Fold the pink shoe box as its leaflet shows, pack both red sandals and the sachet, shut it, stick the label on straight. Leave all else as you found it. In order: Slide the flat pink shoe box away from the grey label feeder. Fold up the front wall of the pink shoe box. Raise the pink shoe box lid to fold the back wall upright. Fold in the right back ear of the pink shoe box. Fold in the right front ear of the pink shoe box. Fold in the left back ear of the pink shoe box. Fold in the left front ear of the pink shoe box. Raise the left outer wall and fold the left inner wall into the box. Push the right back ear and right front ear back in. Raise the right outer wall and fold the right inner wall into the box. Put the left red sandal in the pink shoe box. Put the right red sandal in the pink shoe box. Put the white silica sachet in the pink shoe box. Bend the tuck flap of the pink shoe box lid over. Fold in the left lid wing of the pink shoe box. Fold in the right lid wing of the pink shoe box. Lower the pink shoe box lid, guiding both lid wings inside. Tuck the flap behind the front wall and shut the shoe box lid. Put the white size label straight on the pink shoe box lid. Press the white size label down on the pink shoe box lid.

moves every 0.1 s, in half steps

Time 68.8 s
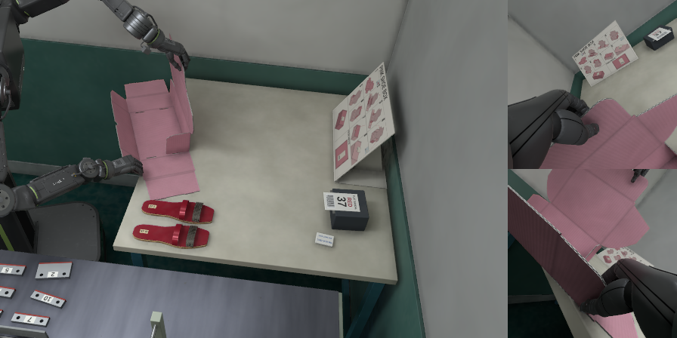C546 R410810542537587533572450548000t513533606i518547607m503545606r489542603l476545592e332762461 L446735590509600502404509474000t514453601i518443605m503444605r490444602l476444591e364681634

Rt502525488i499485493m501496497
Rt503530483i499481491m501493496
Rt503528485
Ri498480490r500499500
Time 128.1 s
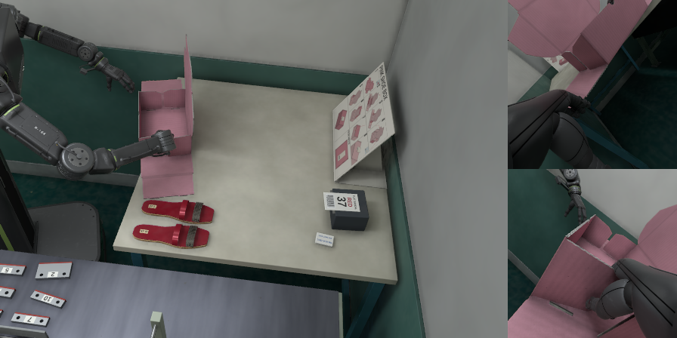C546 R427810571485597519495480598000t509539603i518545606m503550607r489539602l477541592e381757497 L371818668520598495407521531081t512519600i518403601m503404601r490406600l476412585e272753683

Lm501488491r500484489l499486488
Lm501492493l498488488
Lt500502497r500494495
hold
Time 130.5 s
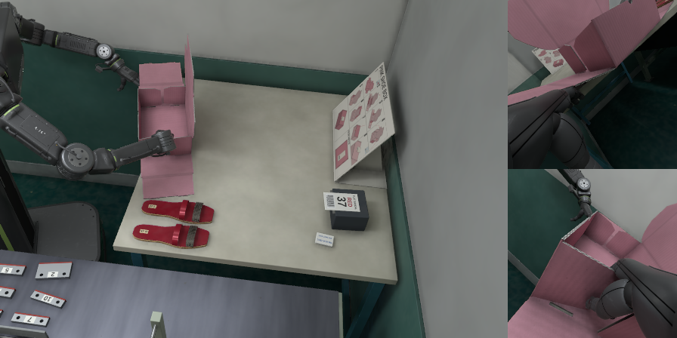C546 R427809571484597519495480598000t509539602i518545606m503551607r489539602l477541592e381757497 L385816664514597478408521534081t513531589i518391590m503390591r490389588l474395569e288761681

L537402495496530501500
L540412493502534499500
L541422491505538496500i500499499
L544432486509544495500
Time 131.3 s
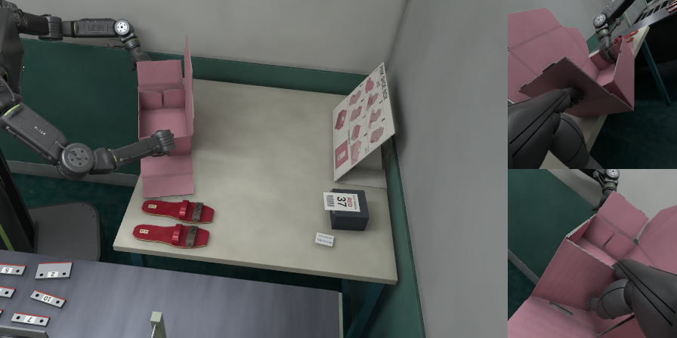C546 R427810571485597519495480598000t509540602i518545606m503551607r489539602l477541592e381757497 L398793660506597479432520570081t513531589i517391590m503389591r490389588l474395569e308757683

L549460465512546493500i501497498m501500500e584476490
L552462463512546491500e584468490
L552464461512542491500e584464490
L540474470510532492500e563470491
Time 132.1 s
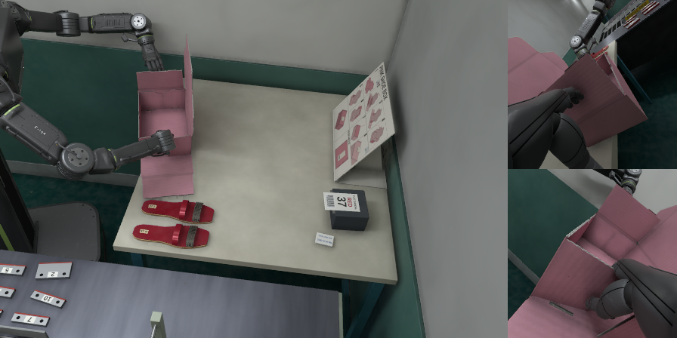C546 R427810571485597519495481598000t509540602i518545606m503551607r489539602l477541592e381757497 L409785653507599486460516590081t513531589i518390590m504389591r490389588l474395569e326750681

hold
L507500491497504499500t500496504i500504504m500506504r500505504l501504504
L511502485495508498500t500490508i500510508m500511508r500511508l502508509e519498493
L518504478492512497500t500489508i500512509m500512509r500512509l502508509e524496489
L519506476490512497500t500492506i500513509m500512508r500512508l501508508e527494488
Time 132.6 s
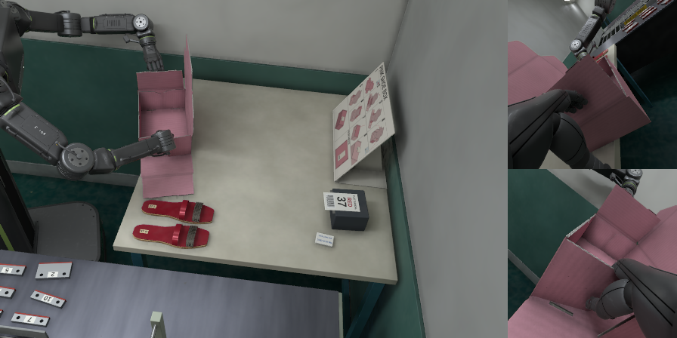C546 R427810571485597519495481598000t509540602i518545606m503551607r489539602l477541592e381757497 L410785651507598482464519591081t513522597i517401599m504400599r490400596l476402578e328750680

L519506476490512497500t500495503i500512507m500512507r500512507l501511508e527494488
L517508477490512497500t500497502i500512506m500512505r500512505l500510507e527496486
L516508475490514497500t500496503i500512503m500512503r500512502l500509506e526498484
L516508475490514495500t500494504m500511501r500511501l500507504e526498484
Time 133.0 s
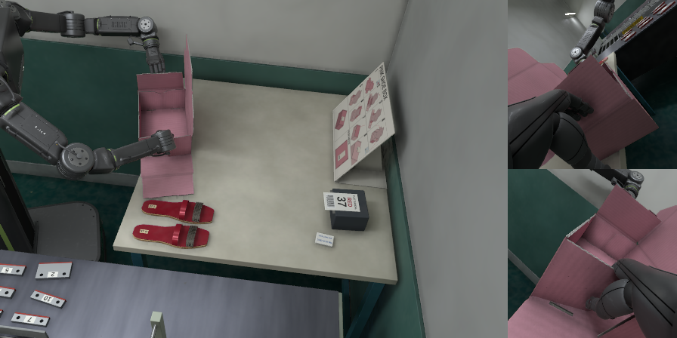C546 R427810571485597518495481598000t509540602i518545606m503551607r489539602l477541592e381757497 L413786648508597476471525592081t513516601i517419606m504416605r490416602l476414587e332749678

L514510474488512496500t500492503m500510500r500505500l500506503e527498486
L512510474488512496500t500489503i501501499m500504500r499505500l500505502e524498485
L512512474489510498500t500486502i501501499m500503500r499504500l500502501e520500484
L511512472489508498500t500493502i500498500l500503502e520502484
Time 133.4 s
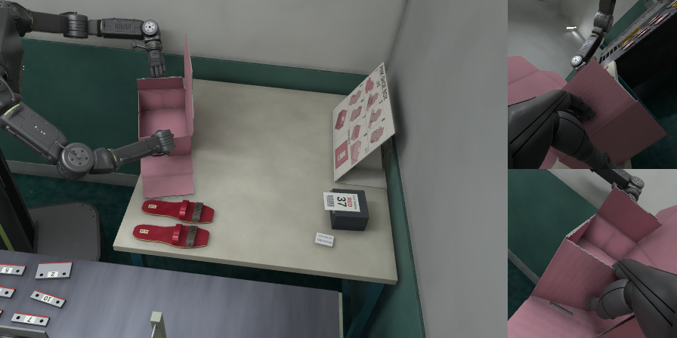C546 R427810571485597518495481598000t509539602i518545606m503551607r489539602l477541592e381757497 L415787644508595468477533592064t513502605i517427605m504424605r489422602l477420589e335749676

L509512473489506498500t501480502i500507500m500506499e517502487
L507512474488506496500t502463497i500516499m500510499e513502489
R499516496 L507514474488504496500t503453489i499521496m500512498e511504489
R497514497 L506516476489502498500t499512498i500489500m499494501e511504489
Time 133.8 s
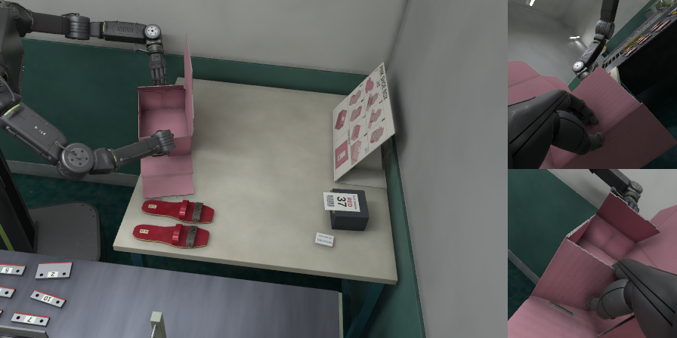C546 R427810571485597518495481598000t509540602i518545606m503551607r489539602l477541592e381757497 L416788640509592461481540590010t515463601i517445604m504435604r489426602l477423591e338749674

R499512496500498504500 L506514476489502498500r500498500e510504488
R499510496498498507500 L506512476489502498500m500488501r500497500e508504488
R499508496 L503512475489502500500i501486499m500493500e509504490
R499506496498498507500 L504512477491502499500i501491499m500496500e509504490
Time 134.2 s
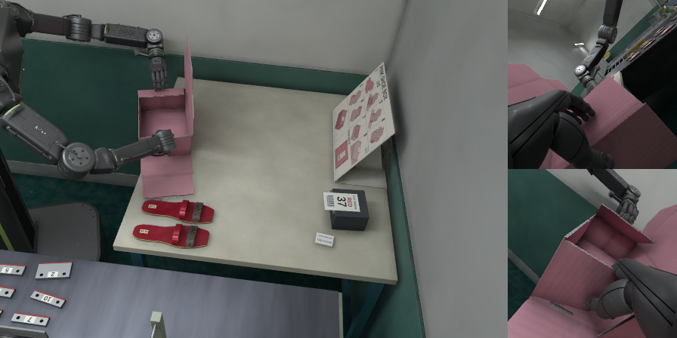C546 R427810571484597518494481598000t509539602i518545606m503550607r489539602l477541592e381757497 L417790637509589455482546587060t512496605i518423605m503424605r489423602l477423591e339750672

R497504497 L505510479491502499500e510504488
R497502499501498508500 L506510481493502498500i500501501
R497502499 L506506483i499504501
R499500498501500508500 L506506483496502500500
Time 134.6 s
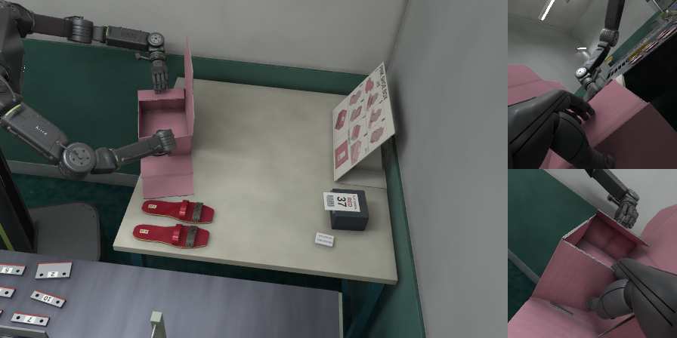C546 R427809571482597518494481598000t509539602i518545606m503550607r489539602l477541592e381757497 L418791635510587452483549585062t512497605i518423606m503422605r489423602l477423591e340750671

R499500498 L507504485496504500500i500502500e518492485
R499498498499498509500 L509504484498504501500e520488486
L508504486507502502500m500500501
L505506485518502502500m500501501
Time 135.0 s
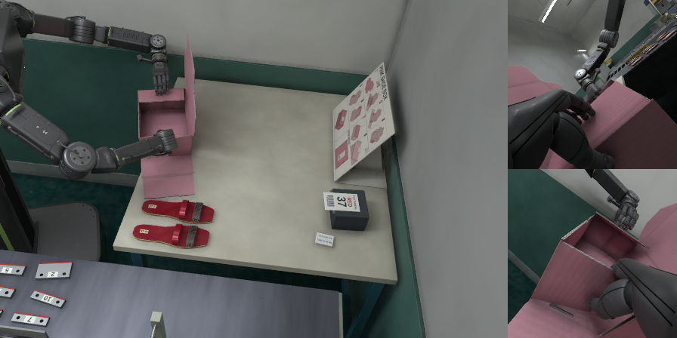C546 R427809571480597517495481598000t509539602i518545606m503551607r489539602l477541592e381756497 L419791632508587451484550585062t512497605i518425606m503421606r489423602l477423591e343749669

R497500499 L503506486529502504500m500502500
L501508487536500506500m500503500
L501510487541500506500i499499500
L502510489541500506500m500502500
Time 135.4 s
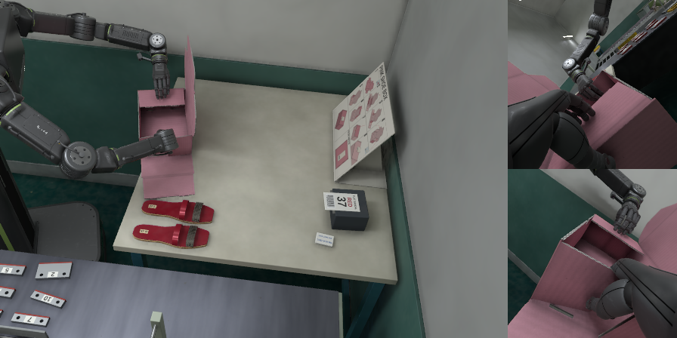C546 R427809571480597517494481598000t509539602i518545606m503551607r489539602l477541592e382756498 L419793631506595468484532593061t513498605i517424606m504424605r489423602l477423591e343746671

L500512489543500507500i500498500
L500512489543500507500i500499500
L498516490546500508500
L499518492546500508500i500501500
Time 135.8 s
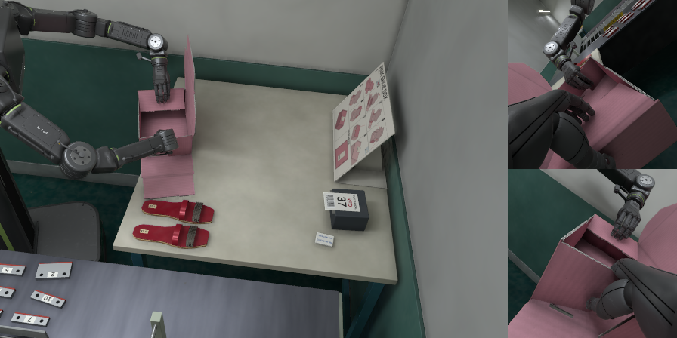C546 R427809571480597517494481598000t509539602i518545606m503551607r489539602l477541592e382756498 L419795631501600491483509598061t513498605i517423606m503425605r489423602l477423591e345742671

L500524496541500506500e525476486
L500526500532500505500m500499500
L497534510
L496540518
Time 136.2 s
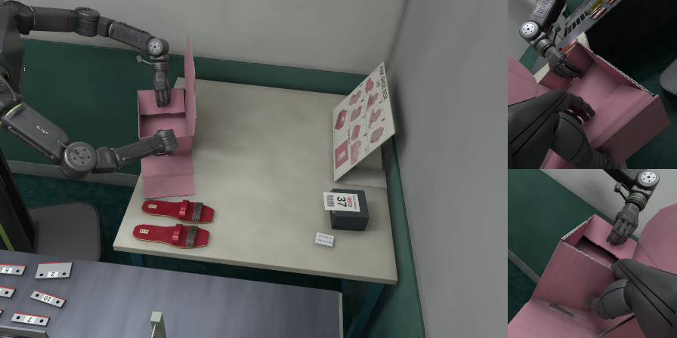C546 R427809571480597517494481598000t509539602i518545606m503550607r489539602l477541592e382756498 L419799631499600507483493598061t512498605i517424606m504424605r489423602l477423591e349740669

L494540530504500500500
L495534538
L496522534i500499500
hold
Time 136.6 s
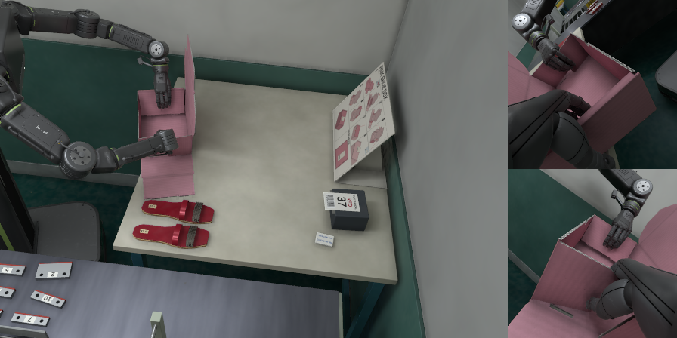C546 R427809571480596517494481598000t509539602i518545606m503550607r489539602l477541592e382756498 L419804636498600508483491598062t512497605i518423605m504423605r489423602l477423591e348742669

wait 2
Li500501500
L498500501i500502500
Lt501494500i499500500m500499500r500507500l499500500
Lt503481500i500499500r500516500l496506502
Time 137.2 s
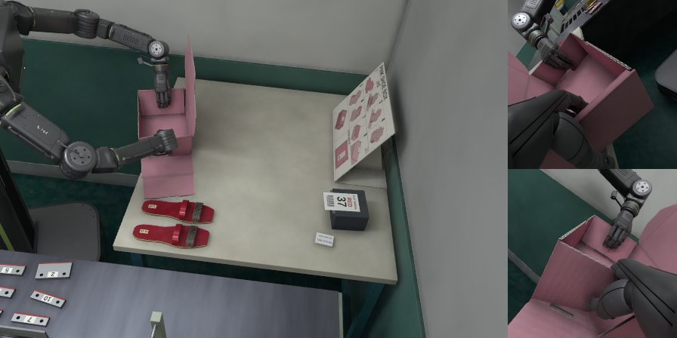C546 R427809571480596517494481598000t509539602i518545606m503550607r489539602l477541592e382756498 L419804637498600509483491598061t513496605i518423605m504422605r489425602l477424591e348742669

Lt503470499i500499500r498509502l498518504
L498500501t504469497i500509500m500514500r500504500l499518503
Lt503477496i500517501m499512502r501515499l500514501
Lt502480494i502515501m500517497r501518496l499511500
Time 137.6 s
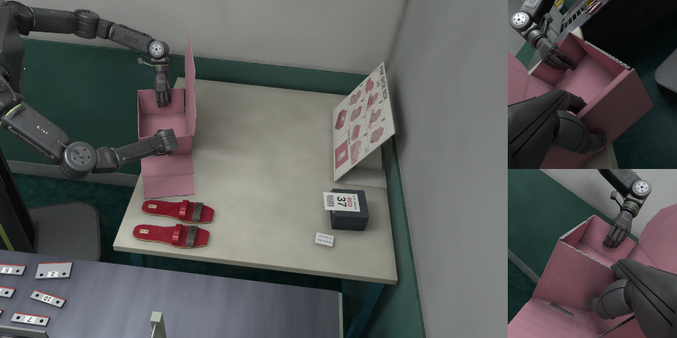C546 R427809571480596517494481598000t509539602i518545606m503550607r489539602l477541592e382756498 L419805637498600509483491598025t517469605i517431606m503432606r489435603l474440595e348742669

R496502500501500504500 Lt502472487i501519497m500517495r500518495l499512499
Lt502469485i501519496m500518494r500518494l501513499
Lt501466484i500519495m500517493r501517494l503514498
Lt500466483i499518494m501516492r502516493
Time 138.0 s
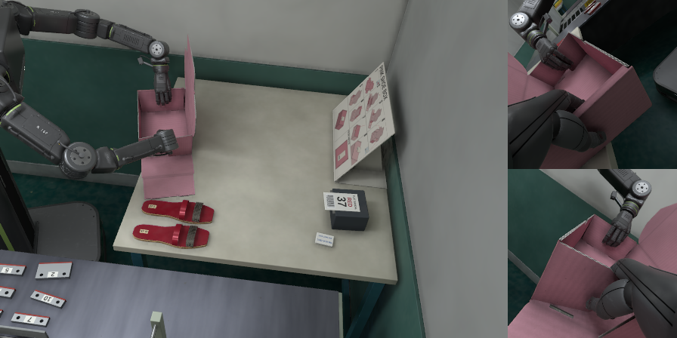C546 R427809571480596517494481598000t508539602i517545606m503551607r489539602l477541592e381756498 L419805637498600509484491598006t517465604i520446605m503446602r487448600l474449595e348742669

Lt499467481i498517493m502515491r503516492
Lt499467481i497517493m502515492r504515492
hold
Lt495489494
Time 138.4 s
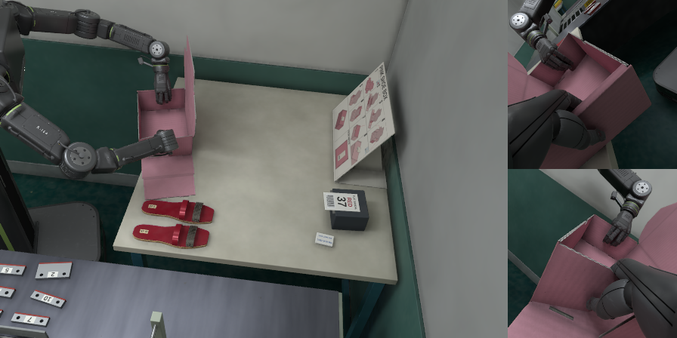C546 R427809571480596518494481598000t508539602i517545606m503551607r489539602l477541592e381756497 L419805637498600509484491598003t516466605i519450604m508450600r490451599l475452594e348742669

Lt495487493i498514494l502507498
Lt496485492i498512494r501511494l503507498
L498500501t498490497i499494502m498498502r499491505l502499499
L497504499t500480493i500497501m496490505r498491505l503491498
